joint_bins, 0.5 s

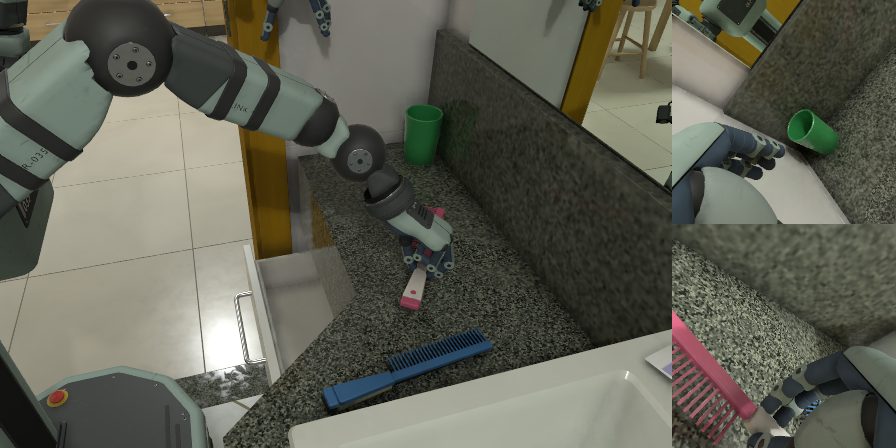R joints 130 -5 12 81 31 -17 25, 639 -199 857, 1 0 -100, 84 -55 0, 13, tips 13 26 105, 20 51 105, 6 51 105, -8 36 47. L joints 166 7 22 94 27 -35 -7, 541 150 1081, 0 0 -100, -100 0 0, 81, tips 13 10 103, 18 -89 104, 3 -89 105, -11 -90 102. Torso joints 598. Camera 374 -678 1362, 21 75 -63, 96 -27 0

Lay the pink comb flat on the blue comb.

137 134 127 149 163 117 175 0 128 128 128 128 128 128 128 128 128 128 128 128 128 128 128 128 128 128 128 255 128 128 128 128 128 128 128 128 128 128 128 128 128
